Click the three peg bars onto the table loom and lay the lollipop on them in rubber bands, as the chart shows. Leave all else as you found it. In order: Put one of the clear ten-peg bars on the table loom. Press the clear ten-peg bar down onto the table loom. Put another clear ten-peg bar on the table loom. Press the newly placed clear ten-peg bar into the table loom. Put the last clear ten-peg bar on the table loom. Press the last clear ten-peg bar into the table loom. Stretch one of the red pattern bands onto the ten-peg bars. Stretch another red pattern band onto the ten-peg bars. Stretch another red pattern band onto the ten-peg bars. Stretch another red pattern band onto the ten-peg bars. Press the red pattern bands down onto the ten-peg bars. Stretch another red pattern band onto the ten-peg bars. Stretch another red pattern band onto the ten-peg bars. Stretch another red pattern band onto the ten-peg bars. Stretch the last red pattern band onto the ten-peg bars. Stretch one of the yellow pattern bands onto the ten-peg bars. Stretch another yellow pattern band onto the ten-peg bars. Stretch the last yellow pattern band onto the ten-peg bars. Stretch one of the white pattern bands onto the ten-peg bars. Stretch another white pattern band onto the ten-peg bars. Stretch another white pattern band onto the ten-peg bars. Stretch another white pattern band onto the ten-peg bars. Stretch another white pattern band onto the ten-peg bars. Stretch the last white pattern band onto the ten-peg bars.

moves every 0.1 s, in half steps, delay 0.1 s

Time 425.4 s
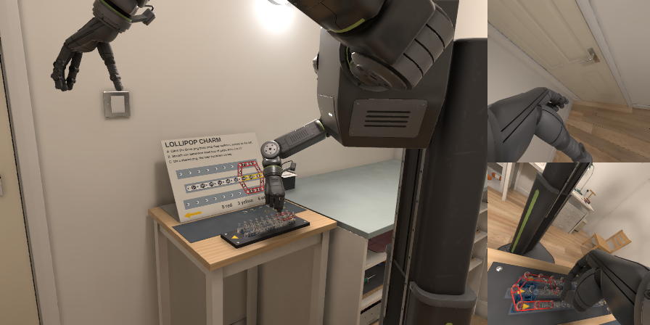C514 R528603508500600500507500400000t514535591i516544593m506538553r492536547l482535543e588523534 L429503412500600500600500492080t513510603i518411604m503411605r489410602l476412586e487451342

R500510504
R500502508
R500498508
R498498508
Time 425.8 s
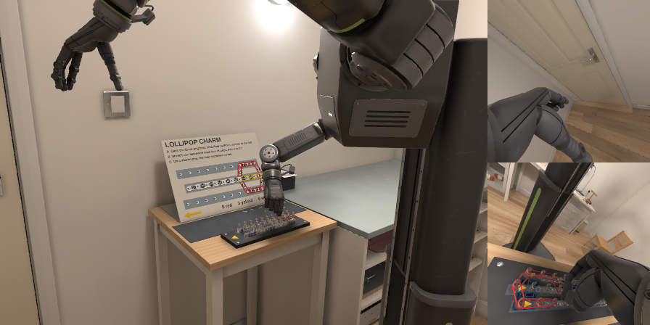C514 R528606508500600500508500400000t514535591i516544593m506538553r492536547l482535543e587525533 L429503412500600500600500492080t513510603i518411604m503411605r489410602l476412586e487451342

R496500506
R494500504
R496500502
R504500502
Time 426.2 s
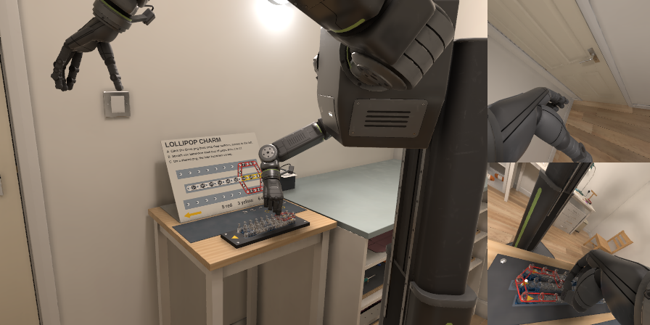C514 R527606510500600500508500400000t514535591i516544593m506538553r492536547l482535543e586525533 L429503412500600500600500492080t513510603i518411604m503411605r489410602l476412586e487451342

R514500502
R516502504
R512502502
R506502502
